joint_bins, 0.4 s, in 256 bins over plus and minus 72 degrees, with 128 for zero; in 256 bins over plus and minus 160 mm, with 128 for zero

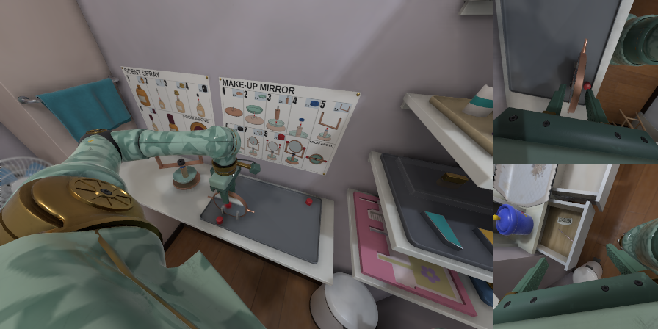R joints 109 22 -147 134 103 -88 86, 262 -271 953, -4 -54 -84, -75 57 -33, 110. L joints 38 75 -42 132 113 -113 18, 324 332 1023, 1 0 -100, -94 -34 -1, 36. Torso joints 411. Base. Head 42 41. Camera 106 57 1457, 56 51 -65, 67 -74 0

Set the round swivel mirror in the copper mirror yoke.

128 128 128 128 128 128 128 255 128 128 128 128 128 128 128 14 128 128 128 128 128 128
